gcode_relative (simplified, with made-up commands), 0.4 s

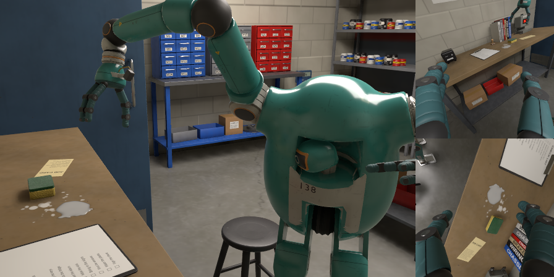R 291 -569 216, 32 -1 -95, 91 -29 31, 118, tips 0 -68 145, 12 67 147, -12 67 147. L 399 114 187, 32 -94 -13, -92 -27 -29, 126, tips 0 75 145, 12 -74 147, -12 -74 147. Camera 1155 8 446, -91 -31 -27, -32 95 -1

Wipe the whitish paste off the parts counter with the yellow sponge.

T1 G91 G1 X5.8 Y-45.4 Z-29.6 A-8.1 B2.9 C13.1 S117.9
